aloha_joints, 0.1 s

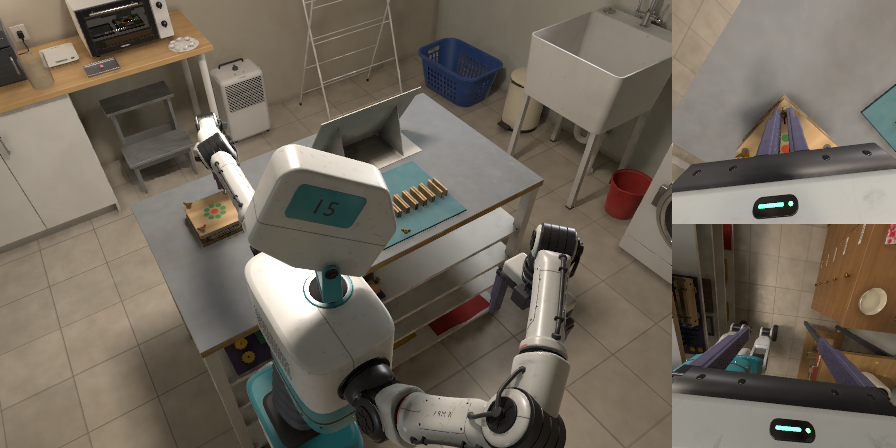R joints -15 138 46 101 140 -98 41, 359 -254 1239, 0 0 -100, 0 -100 0, 128. L joints 9 111 -78 45 -21 69 154, 97 819 953, 0 0 -100, 78 -62 0, 12. Torso joints 388. Base. Camera -210 -572 2132, 33 62 -72, 86 -50 -4
[0.156, 1.932, -1.362, 0.777, -0.373, 1.199, 2.690, 0.09, -0.270, 2.411, 0.802, 1.756, 2.441, -1.711, 0.716, 1.00, 0.388, 0.000, 0.000, 0.000]

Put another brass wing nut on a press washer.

[0.159, 1.928, -1.369, 0.783, -0.370, 1.189, 2.689, 0.00, -0.270, 2.411, 0.802, 1.756, 2.441, -1.711, 0.716, 1.00, 0.388, 0.000, 0.000, 0.000]
